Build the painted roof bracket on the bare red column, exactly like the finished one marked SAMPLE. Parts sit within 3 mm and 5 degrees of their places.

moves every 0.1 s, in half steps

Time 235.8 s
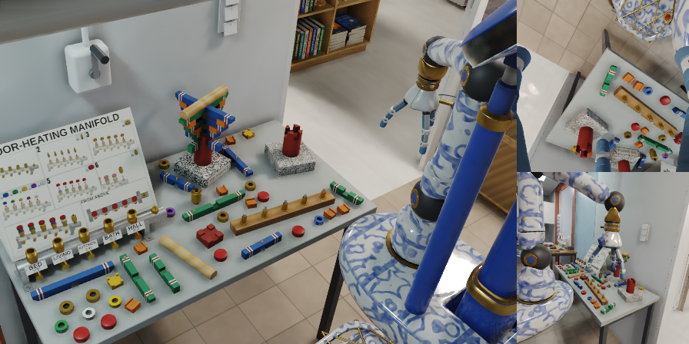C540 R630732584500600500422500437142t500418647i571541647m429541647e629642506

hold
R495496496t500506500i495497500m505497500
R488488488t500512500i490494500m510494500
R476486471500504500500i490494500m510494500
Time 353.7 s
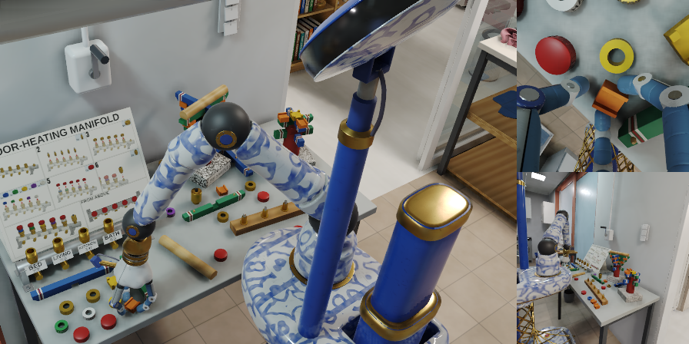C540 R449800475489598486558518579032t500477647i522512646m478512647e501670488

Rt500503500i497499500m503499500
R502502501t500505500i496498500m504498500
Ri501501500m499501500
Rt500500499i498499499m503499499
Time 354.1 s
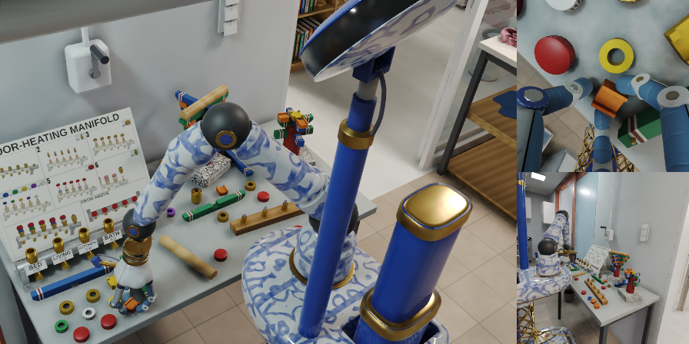C540 R449800476489598486558518579029t500480647i521511647m479511647e501670488

Rt500501499i495498498m505498498
R500496500
R500488500t500502500
R500480500
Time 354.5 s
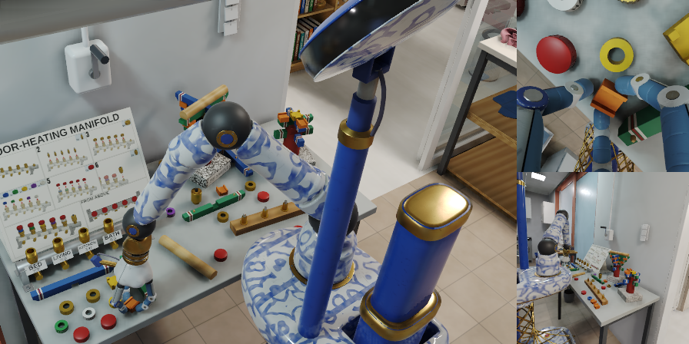C540 R449799476489598486558518579027t500481646i521511646m480510646e502670488

R500476500t500501500
R500474500
R501476498
R500484500
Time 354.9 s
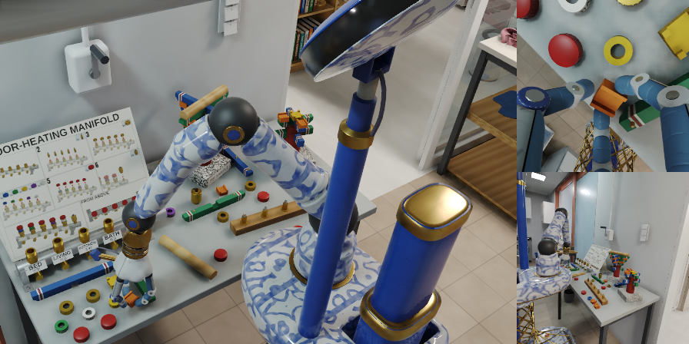C540 R449794475489598486558518579027t500482646i521511646m480510646e505666487

hold
hold
hold
hold
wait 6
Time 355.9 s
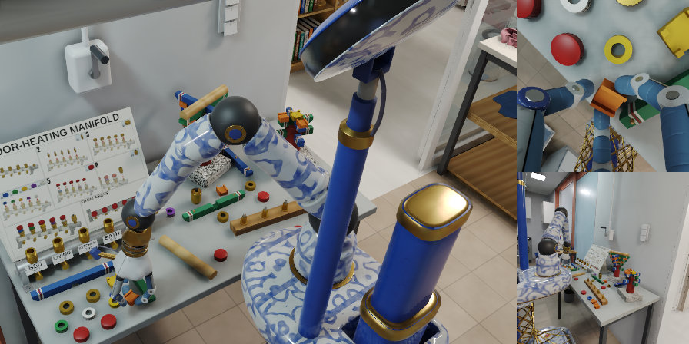C540 R449793475489598486558518579027t500482646i521511646m480510646e505666487

R506490505
R514478513
R528470524500502500500
R540466537500508500500
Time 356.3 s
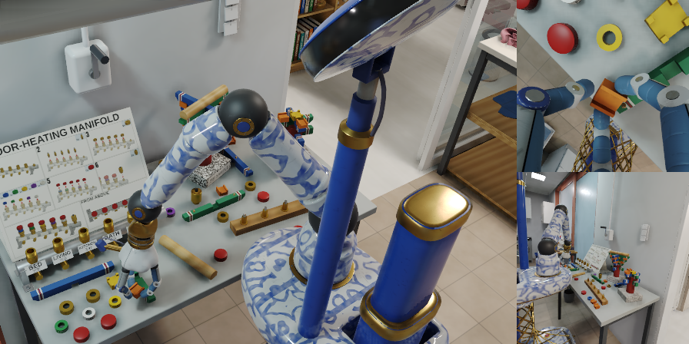C540 R453788479488598486559518579027t500482646i521511646m480510646e509662489

R558460554500516500500
R571456569501522498500
R578456579501526498500
R580460582501530498500
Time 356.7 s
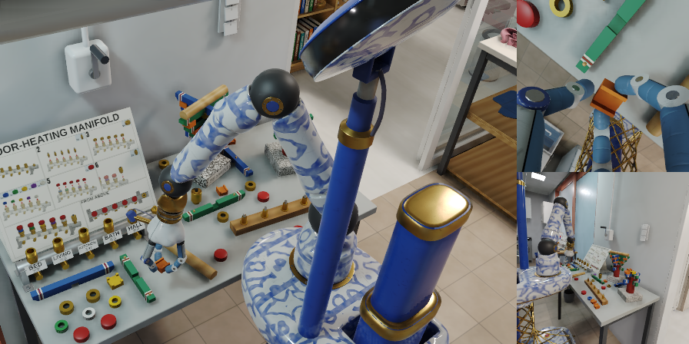C540 R468778494485598488571519567026t500482646i521511646m480510646e523653493

R581462585501532498500
R579464586499536497500
R576466587499538497500
R574466591501540498500
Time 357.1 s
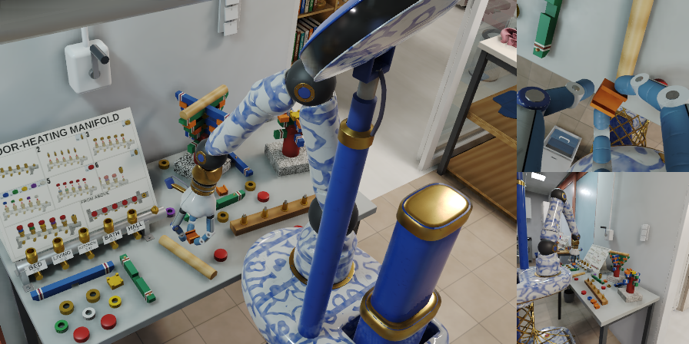C540 R485770512483598491587520546026t500482646i521510646m480510646e540646496

R573468592501542498500
R573468594501544498500
R570470595501544498500
R569472597502546496500
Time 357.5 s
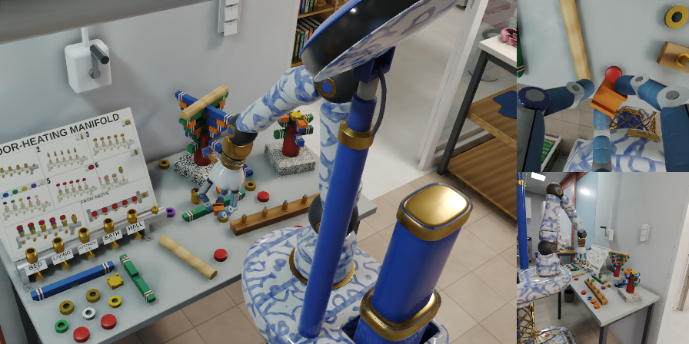C540 R500763531480598497597520516026t500482646i521510646m480510646e554643496

R566472598502548496500
R563472601501548498500
R562474603501548498500
R561474604501548498500
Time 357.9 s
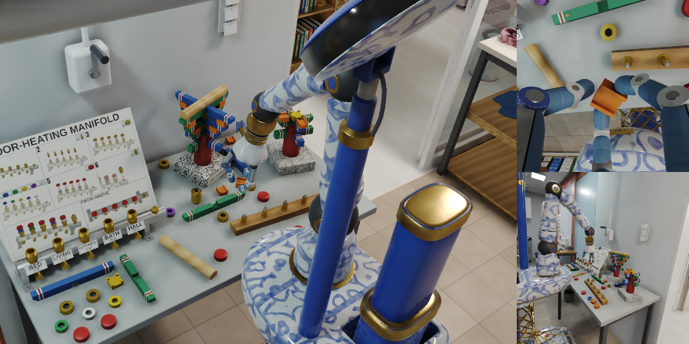C540 R514757552480598503596520482026t500482646i521510646m480510646e559643497

R560476606502548496500
R558476607502548496500
R554478610501546498500
R551478611503546499500
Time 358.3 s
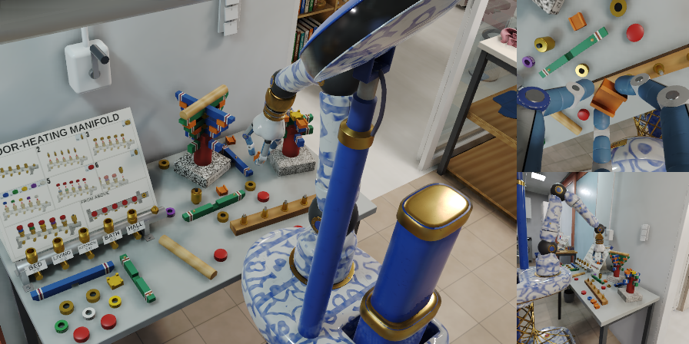C540 R526752575483598509585519451026t500482646i521510646m480510646e555644503

R551480613503546499500
R549482612501544498500
R545484614501542498500
R543486615503540499500
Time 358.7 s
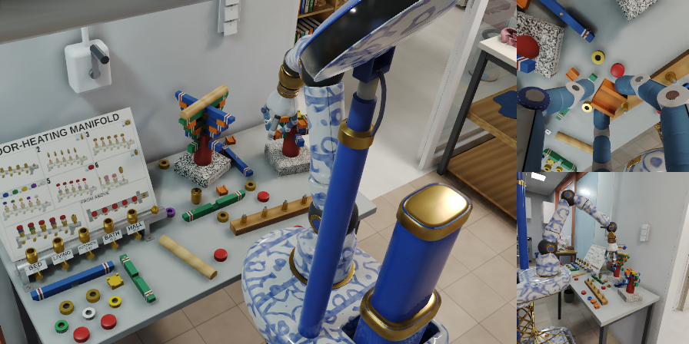C540 R537748598488598514566518427026t500482646i521510646m480510646e547648515

R543488615503538499500
R542492617503536499500
R539496618502534501500
R537500617502532501500
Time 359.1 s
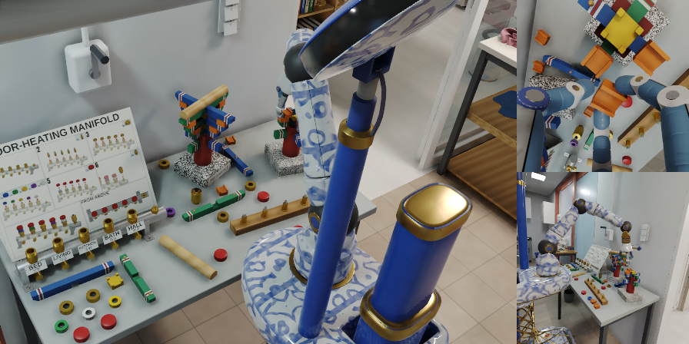C540 R546746622492598516545518413026t500482646i521510646m480510646e541658532

R533510608503526499500
R527520597503522499500
R518524569503514499500
R510524540502508501500
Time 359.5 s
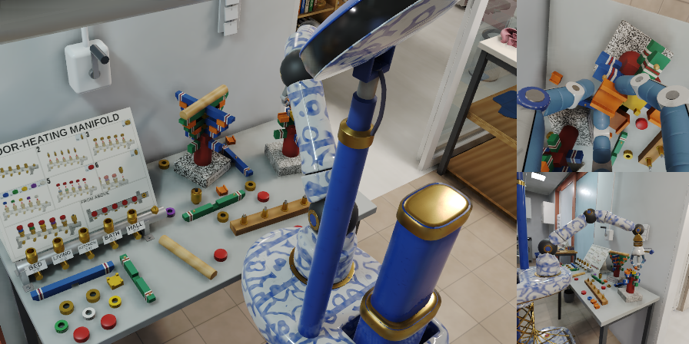C540 R551749640495598517533518407026t500482646i521510646m480510646e541671549

R503522521
R502520514
R501514507503500499500
hold
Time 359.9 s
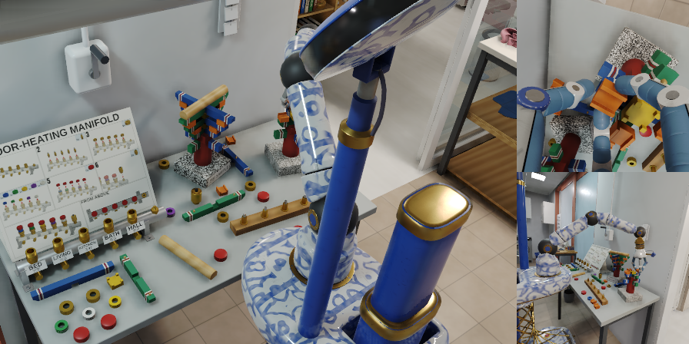C540 R552752642495598518532519407026t500482646i521510646m480510646e542675552

hold
hold
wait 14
R498502499500502500500
R494502499502502501500
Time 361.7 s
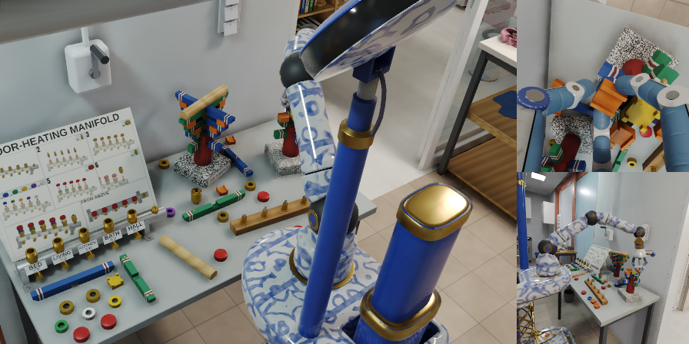C540 R551752642495598519532519407026t500482646i521510646m480510646e542674552

R494506499
R496508498
R500512500
R500512500
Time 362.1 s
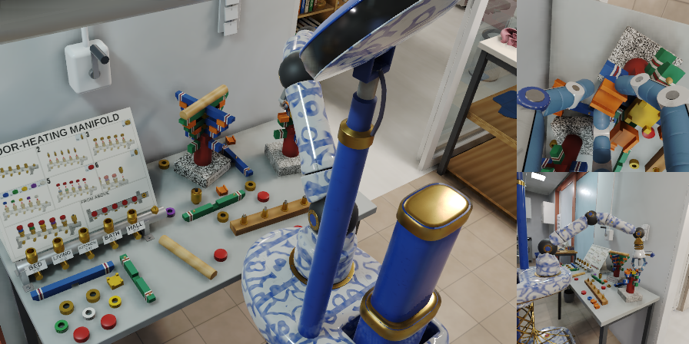C540 R550754642495598519532520407026t500482646i521510646m480510646e541674551

R500510500
hold
hold
hold
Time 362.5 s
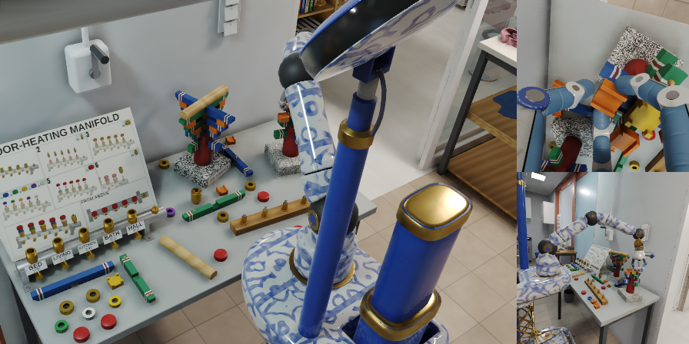C540 R550755642495598519531520407026t500482646i521510646m480510646e541675552

hold
hold
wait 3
Rt500499500i496499499
R499500502t500496500i499501499m501501499
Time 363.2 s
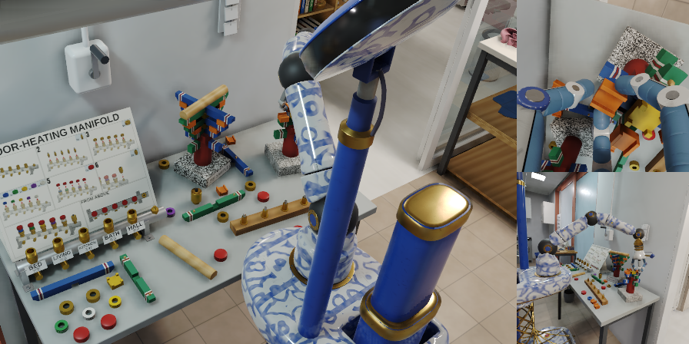C540 R550755642495598519532520407027t500481646i521511646m480510646e541675552

Rt500492501i502503500m498503500
R501502503t500492501i503503500m496504500
Ri503503501
R500502500
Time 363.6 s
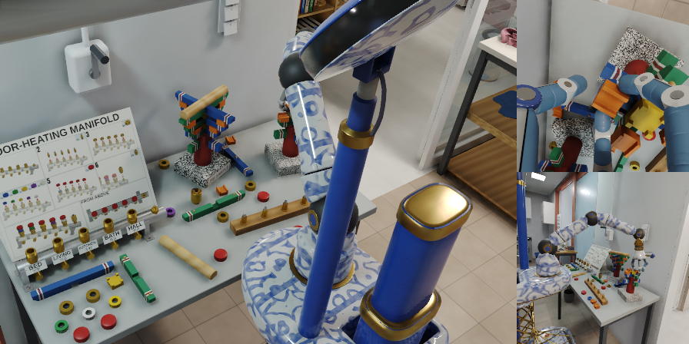C540 R550755643495598519532520407038t500473647i523514647m476513646e541675552

hold
hold
R500484500
R501466498
R502450481
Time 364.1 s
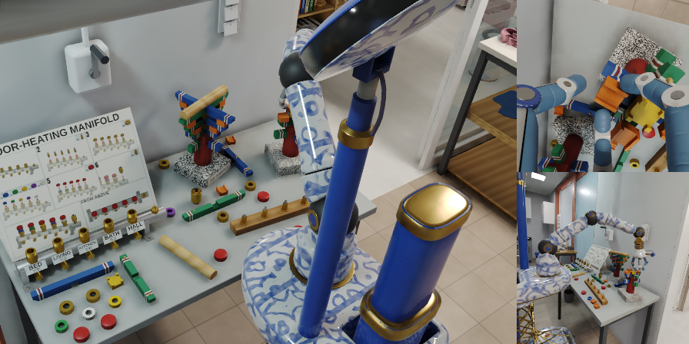C540 R550751642495598519532520407039t500473647i524514647m476514646e541674551

R501446461t500499500i501500500m499501500
R498458430503498499500
R492482405504494500500t500499500
R481508391504492502500
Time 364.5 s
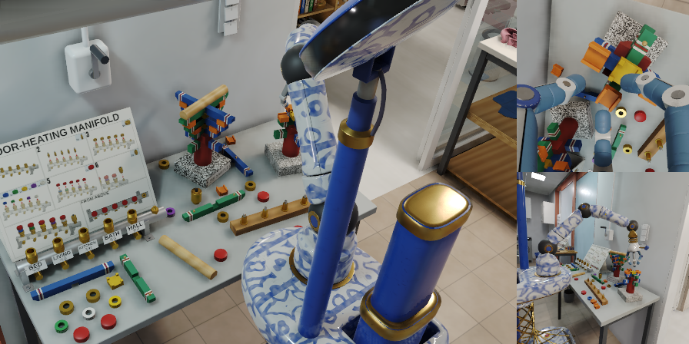C540 R550743629494597522533523408041t500472647i525514647m475515646e541661537

R473526390505490503500
R462544393505490503500
R454552401505490503500
R444560413507488503500
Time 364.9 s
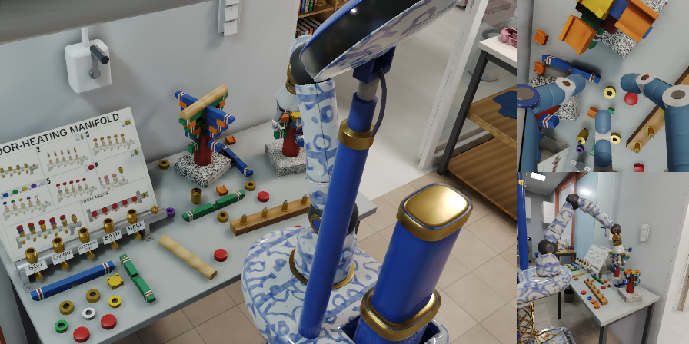C540 R542751607490596527538528412041t500472647i525514647m475515646e543651520

R437566423509486504500
R429570435509488504500
R424572446506488505500
R419572457506488505500
